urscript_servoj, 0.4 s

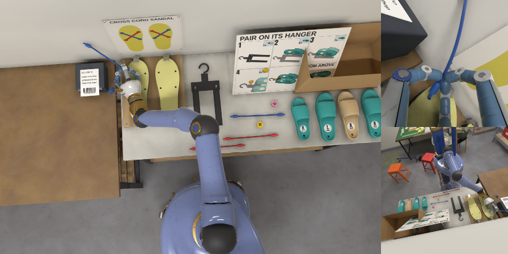R joints 19 89 48 81 -6 -60 21, 794 108 828, 99 1 -16, 7 -93 37, 4, tips 0 -13 133, 6 5 132, -7 5 132. Torso joints 538. Base. Camera 230 20 2160, 16 -6 -98, -37 -93 -1
servoj([0.3393, 1.5593, 0.8414, 1.4197, -0.1097, -1.0435, 0.3581])
rq_move(248)
set_thumb([0.000, -0.013, 0.133])
set_index([0.006, 0.005, 0.132])
set_middle([-0.007, 0.005, 0.132])
set_torso([0.538])
set_base([0.000, 0.000, 0.0000])

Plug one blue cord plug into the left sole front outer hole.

servoj([0.3404, 1.5601, 0.8406, 1.4204, -0.1110, -1.0430, 0.3592])
rq_move(255)
set_thumb([0.000, -0.010, 0.131])
set_index([0.005, 0.002, 0.131])
set_middle([-0.005, 0.003, 0.131])
set_base([0.000, 0.000, -0.0001])
